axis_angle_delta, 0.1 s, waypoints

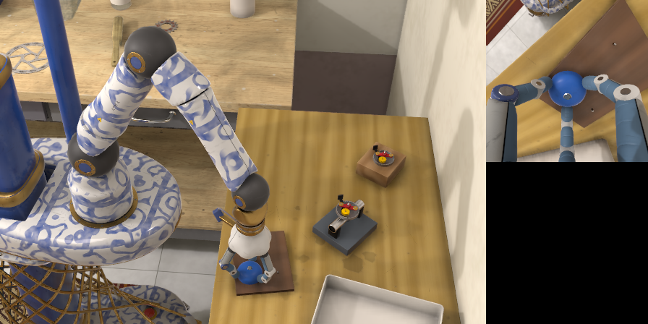R 444 -105 909, 0 0 -100, 86 51 0, 47, tips 0 -31 146, 28 16 146, -27 16 146. Base. Camera 624 -995 2143, -15 69 -71, 98 21 0

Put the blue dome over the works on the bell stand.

position: 0.0 0.0 0.0; gripper: 3.2; thumb: 0.0 1.3 -0.4; index: -1.5 -0.8 -0.6; middle: 1.7 -1.0 -0.7
base: 0.1 0.0 0.0
